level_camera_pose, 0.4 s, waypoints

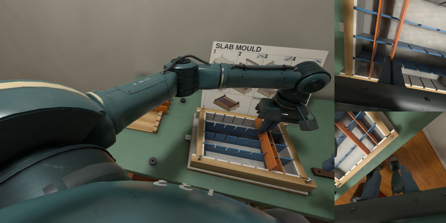R 344 275 103, 0 100 -1, 77 0 -64, 41. L 334 394 292, 0 100 0, -98 0 22, 2. Base. Head 40 46. Camera 486, 0 72 70, 100 0 0
R586569276500600499577500436041 L583599323500600500402500522002 B500500500 E500500

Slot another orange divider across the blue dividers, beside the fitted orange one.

R586569276500600499577499436041 L583606323500600500402500522000
